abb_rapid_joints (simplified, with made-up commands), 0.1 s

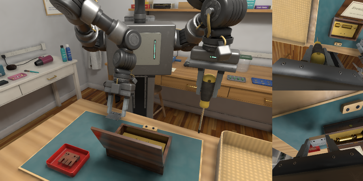R joints 123 -1 -117 128 -70 -3 55, 452 -96 101, 40 -16 -90, 37 93 0, 54. L joints 134 11 -131 80 -70 47 125, 577 188 261, 0 1 -100, -44 -90 -1, 33. Torso joints 681. Camera 1002 -7 488, -88 -2 -47, -1 100 -1
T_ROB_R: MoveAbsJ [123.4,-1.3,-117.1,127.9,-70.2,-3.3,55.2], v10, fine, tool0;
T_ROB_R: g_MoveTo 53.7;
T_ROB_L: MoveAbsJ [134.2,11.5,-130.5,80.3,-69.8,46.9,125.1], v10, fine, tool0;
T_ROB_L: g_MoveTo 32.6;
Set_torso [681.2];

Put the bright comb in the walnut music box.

T_ROB_R: MoveAbsJ [122.0,-5.5,-117.4,114.5,-69.4,0.1,47.0], v600, fine, tool0;
T_ROB_R: g_MoveTo 45.6;
T_ROB_L: MoveAbsJ [134.3,11.6,-130.4,80.6,-69.8,46.8,125.3], v20, fine, tool0;
T_ROB_L: g_MoveTo 0.4;
